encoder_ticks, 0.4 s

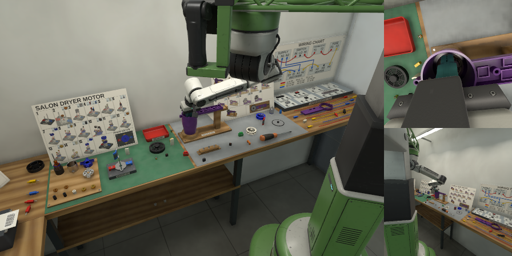R joints 107 70 -125 127 30 -75 87, 634 -314 114, 23 -29 -93, -78 -62 0, 0. Torso joints 524. Base. Camera 290 762 793, 24 -80 -55, -96 -27 -3
3266,2841,629,3489,2386,1194,3041,0,524,0,0,2048

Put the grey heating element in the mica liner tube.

3266,2823,613,3465,2365,1209,3037,0,524,0,0,2048
